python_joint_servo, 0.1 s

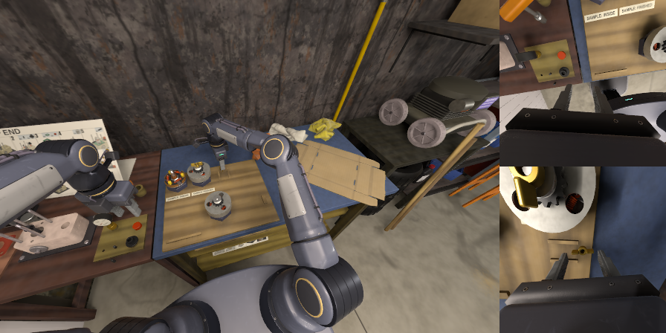R joints -7 71 32 42 -49 83 -66, 643 -39 54, 0 0 -100, 99 14 0, 58. L joints -17 4 -12 107 -20 72 -4, 375 256 204, 0 0 -100, -26 -97 0, 40. Torso joints 504. Base. Camera 49 -20 666, 65 -18 -74, -27 -96 0
right.servo_j([-0.114, 1.248, 0.557, 0.727, -0.862, 1.443, -1.153])
right.gripper.move(0.058)
left.servo_j([-0.290, 0.064, -0.215, 1.864, -0.356, 1.263, -0.066])
left.gripper.move(0.040)
torso.move(0.504)
base.move(0.000, 0.000, 0.000)

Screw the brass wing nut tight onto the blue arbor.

right.servo_j([-0.113, 1.253, 0.555, 0.728, -0.862, 1.437, -1.147])
